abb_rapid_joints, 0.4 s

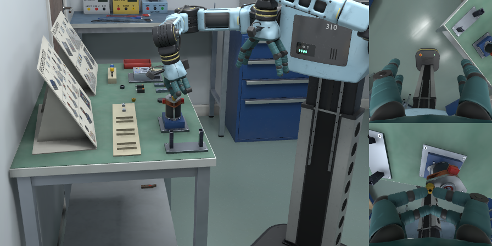R joints 76 72 -76 101 -81 99 -29, 416 -337 110, -21 13 -97, -52 -86 0, 6, tips 19 -12 108, 19 11 107, -19 6 108, -19 -7 108. L joints 106 6 -80 84 -75 103 -9, 407 -51 273, 0 0 -100, 0 -100 0, 112, tips 19 66 131, 19 -66 131, -19 -66 131, -19 66 131. Torso joints 746. Base. Camera 1591 556 657, -74 -55 -40, -60 80 2
T_ROB_R: MoveAbsJ [76.3,71.6,-75.5,101.2,-81.3,99.1,-28.8], vmax, fine, tool0;
T_ROB_R: g_MoveTo 6.0;
T_ROB_R: Set_thumb [18.6,-11.5,107.8];
T_ROB_R: Set_index [18.6,10.7,107.1];
T_ROB_R: Set_middle [-18.6,5.9,107.8];
T_ROB_R: Set_ring [-18.6,-6.7,108.1];
T_ROB_L: MoveAbsJ [106.4,5.8,-79.7,83.6,-74.7,103.3,-8.9], vmax, fine, tool0;
T_ROB_L: g_MoveTo 111.7;
T_ROB_L: Set_thumb [18.6,66.1,131.0];
T_ROB_L: Set_index [18.6,-66.1,131.0];
T_ROB_L: Set_middle [-18.6,-66.1,131.0];
T_ROB_L: Set_ring [-18.6,66.1,131.0];
Set_torso [746.4];
Set_base [0.0,0.0,0.0];

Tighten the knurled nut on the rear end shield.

T_ROB_R: MoveAbsJ [72.9,78.3,-73.6,106.4,-79.6,84.0,24.4], vmax, fine, tool0;
T_ROB_R: g_MoveTo 0.0;
T_ROB_R: Set_thumb [18.6,-10.0,107.7];
T_ROB_R: Set_index [18.6,8.4,106.9];
T_ROB_R: Set_middle [-18.6,3.3,106.3];
T_ROB_R: Set_ring [-18.6,-4.4,106.4];
T_ROB_L: MoveAbsJ [106.4,5.6,-79.8,83.2,-74.7,103.3,-9.2], vmax, fine, tool0;
Set_base [0.1,0.0,0.0];
